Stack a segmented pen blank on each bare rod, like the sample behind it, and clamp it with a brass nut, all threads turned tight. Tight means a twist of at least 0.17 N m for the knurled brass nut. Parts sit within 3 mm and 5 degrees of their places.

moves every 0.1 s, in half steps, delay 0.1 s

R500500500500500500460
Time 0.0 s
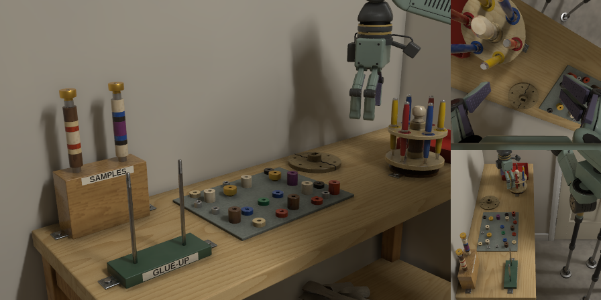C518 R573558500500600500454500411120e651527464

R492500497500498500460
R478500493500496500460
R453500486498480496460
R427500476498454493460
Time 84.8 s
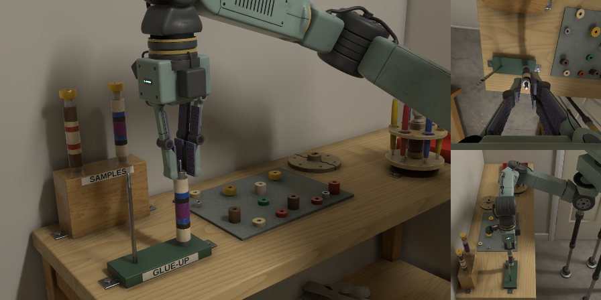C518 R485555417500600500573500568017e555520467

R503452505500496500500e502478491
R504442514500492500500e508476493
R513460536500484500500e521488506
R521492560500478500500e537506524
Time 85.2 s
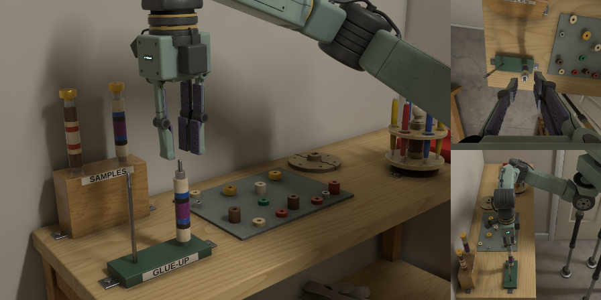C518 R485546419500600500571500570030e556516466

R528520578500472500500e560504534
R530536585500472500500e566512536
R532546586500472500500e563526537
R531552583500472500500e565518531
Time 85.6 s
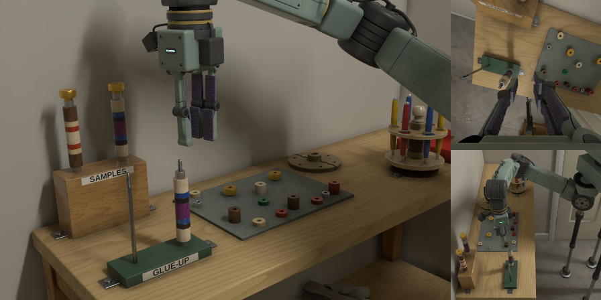C518 R491548434500600500557500582030e566518472

R531554583500472500500e563516527
R531552583500472500500e556532526
R530554582500472500500e557526522
R529556579501472498500e554514515
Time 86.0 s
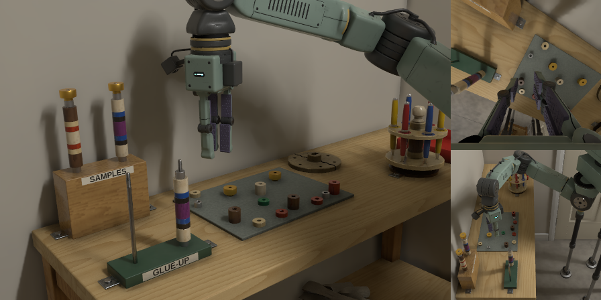C518 R497559452500600500539501592030e579523479

R527556569503478500500e546518513
R521558557500484500500e537532514
R511548534500490500500
R505534517
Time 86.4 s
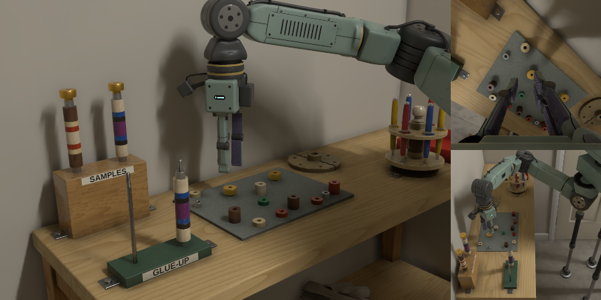C518 R502573468500600499522501598030e590530483

R500516503
hold
R500500500
hold
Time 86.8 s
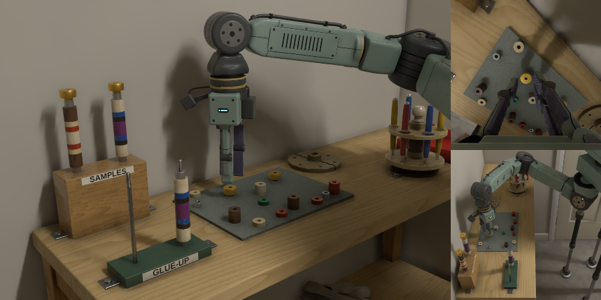C518 R503576469500600500521500598030e590531483

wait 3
R500514500
R500528500
R500534500
R501530498
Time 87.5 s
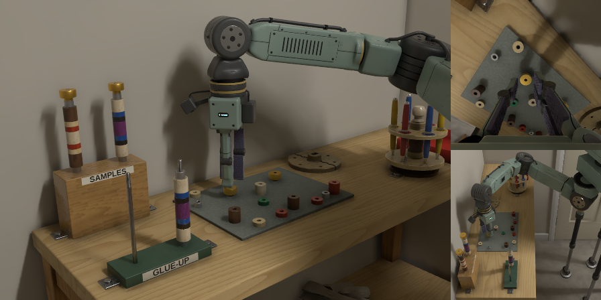C518 R503579469500600500521500598030e591533484

R501518498e504502501
R500506500
hold
R500500500500500500470
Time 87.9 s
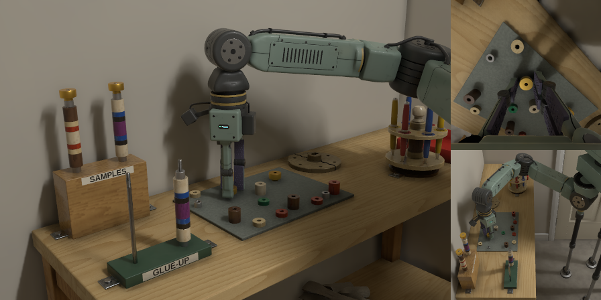C518 R503583469500600500521500598030e591534484

hold
hold
hold
hold
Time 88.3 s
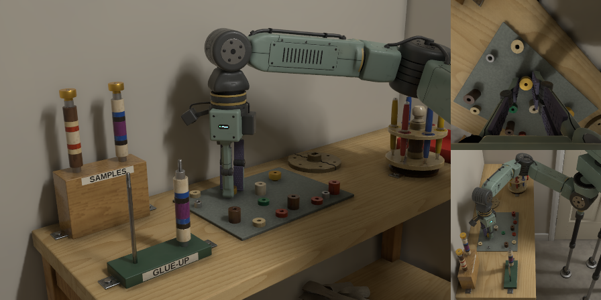C518 R503583469500600500521500598023e591534484

hold
hold
hold
hold
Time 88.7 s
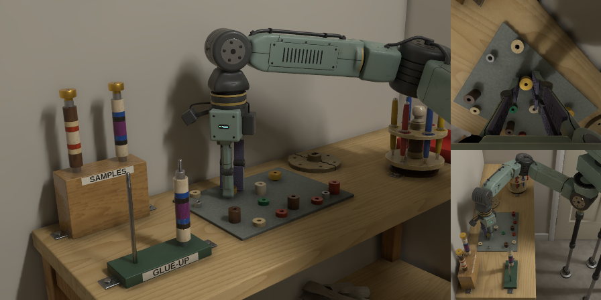C518 R503583469500600500521500598023e591534484

hold
R500486500
R500470500
R500446500500498500500
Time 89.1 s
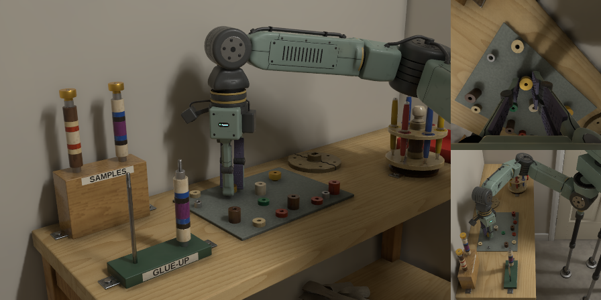C518 R503580469500600500521500598022e591533484

R497428495500494500500e492464491
R490422474500488500500e481460488
R483426454500480500500e468462485
R477438436500472500500e461468485
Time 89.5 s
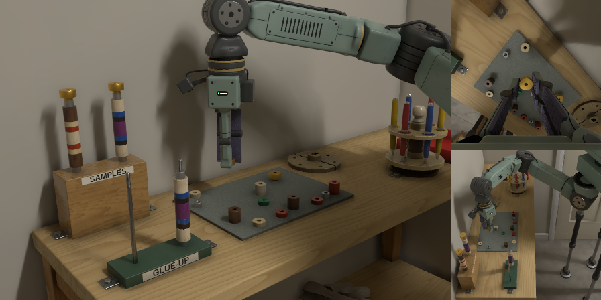C518 R501564464500600500512500599022e587525481

R474450426500468500500e452474483
R472456419500466500500e446476481
R470458418500468500500e446476478
R471458421500468500500e447478476
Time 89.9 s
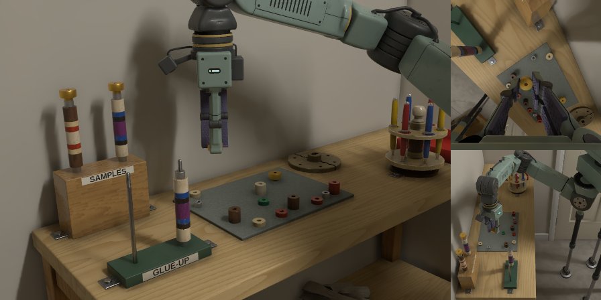C518 R496556449500600500491500600022e579521478

R469458420498466499500e443478473
R470460418498466499500e442480470
R472464419500470500500e444482468
R472474419500472500500e446482465
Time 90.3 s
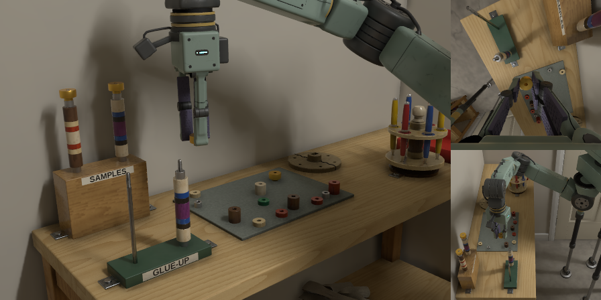C518 R489546430500600500464500593022e564515470

R471486426500478500500
R480500448499486502500
R489510471
R497514488
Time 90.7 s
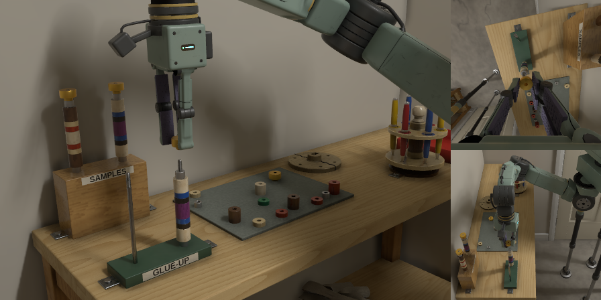C518 R485545418500600500454500589022e557514465

R500514497
hold
hold
hold
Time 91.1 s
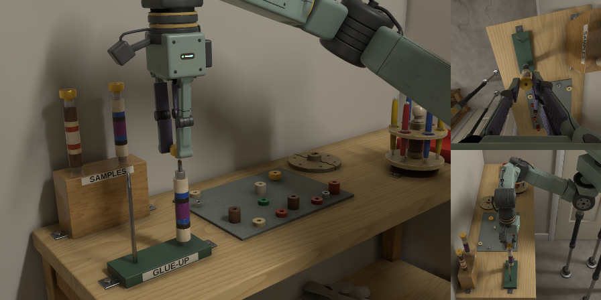C518 R485547418500600500454500589022e556515466

R500500500
R500504500
R500508500
R500514500
R500518500
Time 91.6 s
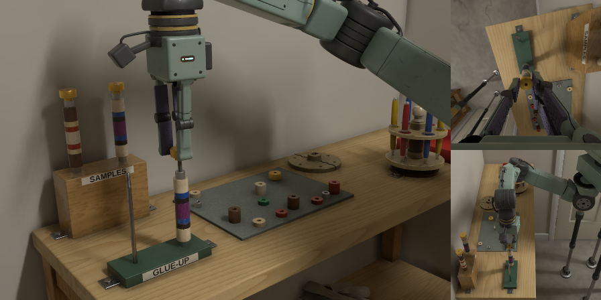C518 R485548418500600500454500589022e556516466

R500520500e503502502
hold
R500504500
R500502500
